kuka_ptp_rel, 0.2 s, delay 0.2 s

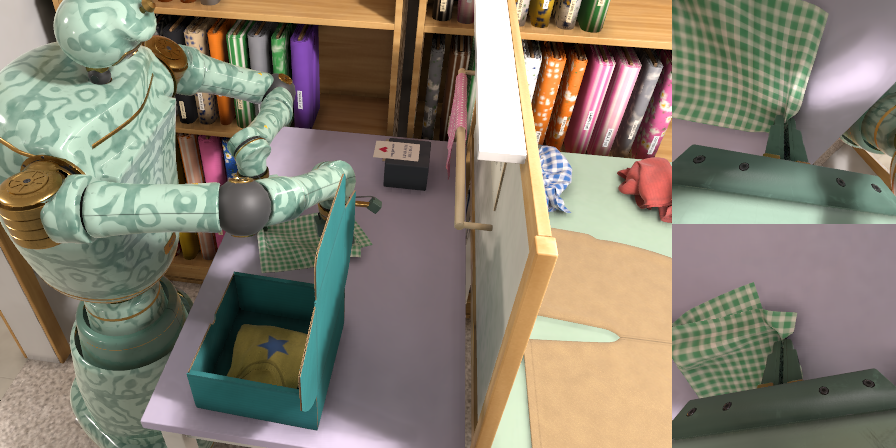R joints 103 -7 -117 69 -102 72 28, 515 76 14, 6 4 -100, 44 -90 -1, 2. L joints 66 41 -82 138 96 -117 64, 324 127 22, 6 -5 -100, -93 -38 -3, 4. Torso joints 250. Base. Camera 663 -865 944, -12 74 -66, 99 16 0

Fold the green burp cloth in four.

R: PTP_REL {A1 0.24, A2 0.03, A3 0.11, A4 0.15, A5 0.09, A6 0.17, A7 -0.02}
R: GRIP(2.9)
L: GRIP(1.1)
